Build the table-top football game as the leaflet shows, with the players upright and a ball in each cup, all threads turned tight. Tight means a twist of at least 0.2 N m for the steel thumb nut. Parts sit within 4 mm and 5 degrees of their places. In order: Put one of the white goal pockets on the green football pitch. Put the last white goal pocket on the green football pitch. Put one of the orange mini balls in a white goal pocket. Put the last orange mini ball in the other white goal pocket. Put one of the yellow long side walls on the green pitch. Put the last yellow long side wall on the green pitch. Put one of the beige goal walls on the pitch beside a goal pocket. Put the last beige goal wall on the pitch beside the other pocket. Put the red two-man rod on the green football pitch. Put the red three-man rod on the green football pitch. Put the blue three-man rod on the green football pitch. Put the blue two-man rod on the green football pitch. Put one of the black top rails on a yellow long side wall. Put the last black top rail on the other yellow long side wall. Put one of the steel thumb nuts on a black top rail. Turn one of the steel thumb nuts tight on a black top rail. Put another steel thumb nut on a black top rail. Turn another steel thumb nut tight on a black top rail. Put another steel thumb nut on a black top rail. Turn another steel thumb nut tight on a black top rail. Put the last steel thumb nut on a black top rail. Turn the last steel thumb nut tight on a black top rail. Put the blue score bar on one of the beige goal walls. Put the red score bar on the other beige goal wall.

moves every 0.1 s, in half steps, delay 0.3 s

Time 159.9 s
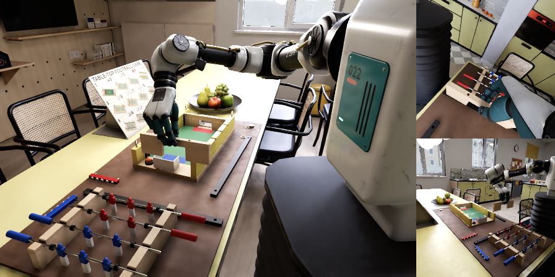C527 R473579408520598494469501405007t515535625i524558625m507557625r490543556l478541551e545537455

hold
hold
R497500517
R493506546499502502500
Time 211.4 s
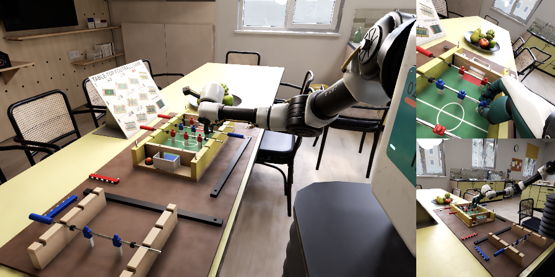C527 R497612497478597512539497592007t515534624i525556626m506557626r490543556l478541551e563565417

Rt500498500i499505500m500505500r500499505l501498505
Rr500499503
R501486498r500501504l500500502
R501468498r500501503l500501503
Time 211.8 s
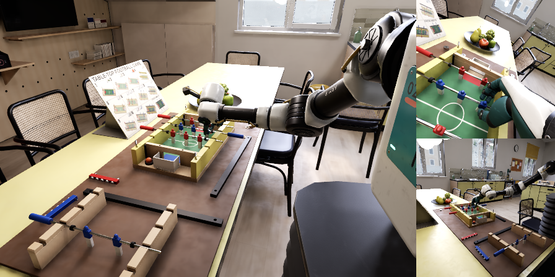C527 R497612497478597512539497592018t515529624i525562625m506563625r490542557l478541552e563565417

R501454498r500501503
R502450497r500500502l501500502
R502460497
Rr500499501l500500501
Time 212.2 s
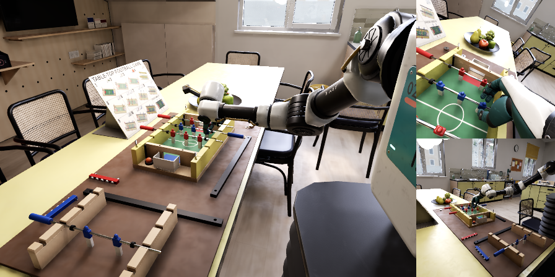C527 R497610497478597512539497592022t515528624i524566625m506566625r490541562l478539556e563564418

Rr500499501l500500501
R499496497
Rr500499501
R500492496
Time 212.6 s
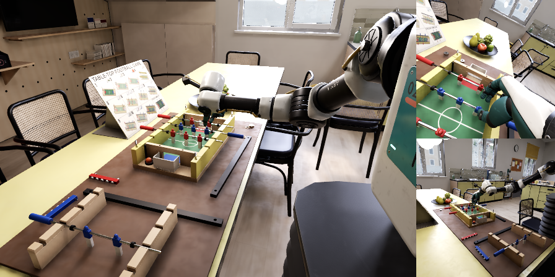C527 R497602497478597513539497592022t515528624i524566625m506566625r490541565l479539559e565561420

R499476490503494499500
R494458478503488499500
R478464444506470497500
R464484412510452494500
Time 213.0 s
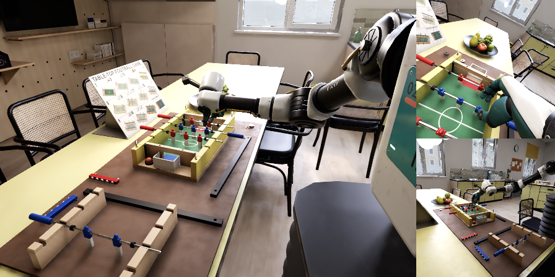C527 R497602497478597512539497592022t515528624i524566625m506566625r490540566l479539559e565561420

R455502391511440492500
R453504391513438493500
R452506393513436493500
R452506393513434493500
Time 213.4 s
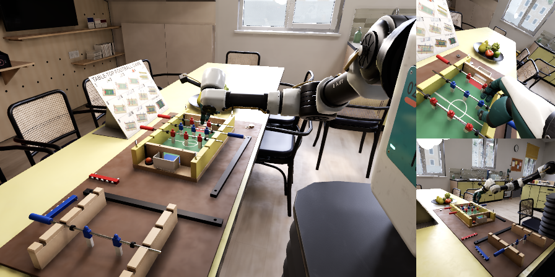C527 R494597489478597513525493597022t515528624i524566625m506566625r490540566l479539559e573557423

R451504398513434493500
R453506403513434493500
R452506405513432493500
R455504409513434493500
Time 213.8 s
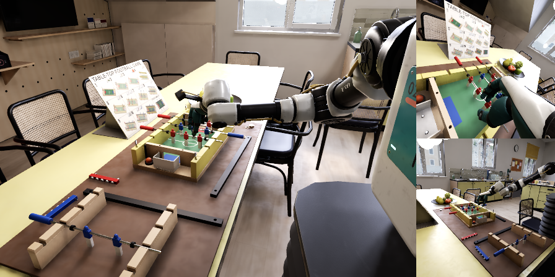C527 R483598465478597512475483595022t515528624i524566625m506566625r490540566l479539559e580559421

R454504410513434493500
R454504413515434494500
R453504412515432494500
R453504415515434494500
